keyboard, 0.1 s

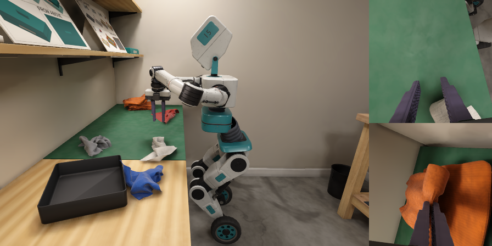R -325 333 1802, -82 57 -2, 56 81 16, 5. L -136 331 1092, 1 99 10, 99 0 -11, 39. Base. Camera 443, 1 31 95, 100 -2 0

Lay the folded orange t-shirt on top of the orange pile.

R> d6 f7 w2 x5
